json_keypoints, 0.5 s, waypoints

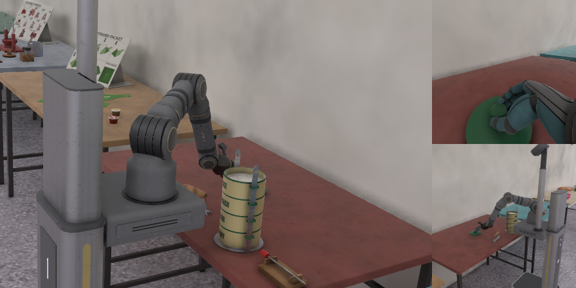R 581 253 794, 60 43 -67, 57 -82 0, 26, tips 13 19 104, 18 57 105, 4 58 105. Base. Camera -661 -1362 1589, 53 79 -31, 84 -53 8
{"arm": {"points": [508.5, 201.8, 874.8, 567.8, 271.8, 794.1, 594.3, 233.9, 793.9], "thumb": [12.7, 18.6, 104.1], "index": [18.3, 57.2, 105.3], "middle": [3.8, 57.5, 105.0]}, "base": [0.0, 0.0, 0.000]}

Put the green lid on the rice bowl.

{"arm": {"points": [508.7, 201.2, 956.7, 572.3, 265.1, 876.0, 590.2, 239.6, 875.9], "thumb": [15.1, 35.6, 99.8], "index": [17.7, 46.3, 102.2], "middle": [3.6, 53.4, 103.8]}, "base": [0.0, 0.1, 0.000]}
